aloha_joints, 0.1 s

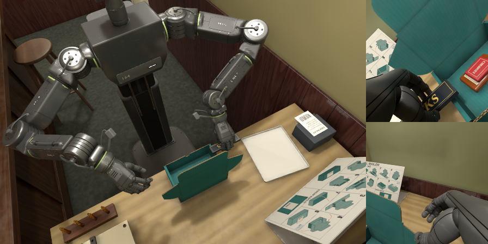R joints 57 59 -49 113 72 -54 56, 545 -159 1149, 2 60 -80, 100 5 6, 26, tips 13 20 105, 18 59 105, 3 59 105, -10 59 102, -23 61 91. L joints 85 50 -111 120 34 -61 85, 489 157 966, 0 0 -100, -100 9 0, 27, tips 13 -19 104, 18 -58 106, 3 -58 105, -11 -58 102, -23 -55 92. Torso joints 819. Base. Camera 887 -135 1818, -55 20 -81, 47 88 -10
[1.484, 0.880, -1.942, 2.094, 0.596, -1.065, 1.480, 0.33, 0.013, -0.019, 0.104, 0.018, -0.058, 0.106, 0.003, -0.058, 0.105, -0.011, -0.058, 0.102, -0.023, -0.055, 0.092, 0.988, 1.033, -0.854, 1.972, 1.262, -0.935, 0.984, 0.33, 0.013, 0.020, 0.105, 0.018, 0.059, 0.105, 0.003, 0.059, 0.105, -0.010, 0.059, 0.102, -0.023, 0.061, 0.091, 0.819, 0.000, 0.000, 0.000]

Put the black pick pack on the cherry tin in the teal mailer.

[1.461, 0.625, -1.908, 2.023, 0.618, -1.223, 1.639, 0.15, 0.012, -0.032, 0.101, 0.017, -0.051, 0.104, 0.003, -0.056, 0.105, -0.010, -0.056, 0.102, -0.023, -0.055, 0.092, 0.986, 1.035, -0.854, 1.975, 1.261, -0.933, 0.985, 0.32, 0.013, 0.019, 0.105, 0.018, 0.060, 0.106, 0.004, 0.059, 0.105, -0.010, 0.059, 0.102, -0.024, 0.060, 0.091, 0.820, 0.000, 0.000, 0.000]
